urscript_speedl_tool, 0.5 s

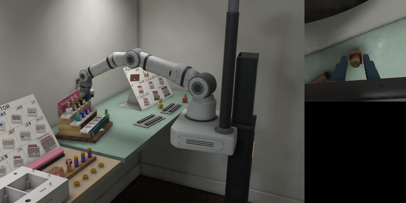R -420 752 2155, -17 97 15, 67 0 74, 32. Camera 807, 0 31 95, 100 -1 0

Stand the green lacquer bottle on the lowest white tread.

speedl(in_tool([0.002, 0.000, -0.007, 0.00, 0.00, 0.00]), a=5)
rq_move(229)
